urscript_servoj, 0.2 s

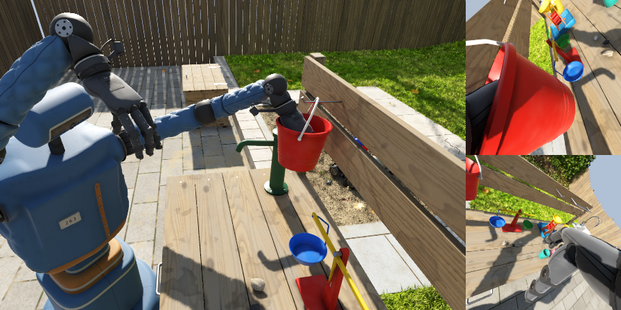R joints 156 -4 -77 44 -89 108 -131, 535 13 1267, 0 0 -100, 100 0 0, 96, tips 17 -13 122, 29 106 123, 6 107 125, -18 107 121. L joints 129 41 -80 44 84 -83 -25, 722 453 1074, 7 25 -97, -92 38 3, 23, tips 18 -19 108, 26 -73 109, 6 -44 71, -13 -41 63. Torso joints 171. Camera 1017 -299 1568, -49 68 -54, 81 59 0
servoj([2.7207, -0.0655, -1.3424, 0.7633, -1.5581, 1.8846, -2.2837]) # right
rq_move(0) # right
set_thumb([0.017, -0.013, 0.122]) # right
set_index([0.029, 0.106, 0.123]) # right
set_middle([0.006, 0.107, 0.125]) # right
set_ring([-0.018, 0.107, 0.121]) # right
servoj([2.2555, 0.7183, -1.4025, 0.7687, 1.4687, -1.4464, -0.4309]) # left
rq_move(194) # left
set_thumb([0.018, -0.019, 0.108]) # left
set_index([0.026, -0.073, 0.109]) # left
set_middle([0.006, -0.044, 0.071]) # left
set_ring([-0.013, -0.041, 0.063]) # left
set_torso([0.171])

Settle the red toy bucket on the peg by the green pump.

servoj([2.7191, -0.0641, -1.3426, 0.7667, -1.5581, 1.8839, -2.2821]) # right
servoj([2.2731, 0.7440, -1.4235, 0.8368, 1.4451, -1.3950, -0.5203]) # left
rq_move(175) # left
set_thumb([0.017, -0.014, 0.108]) # left
set_index([0.026, -0.076, 0.109]) # left
set_middle([0.006, -0.044, 0.074]) # left
set_ring([-0.013, -0.040, 0.066]) # left
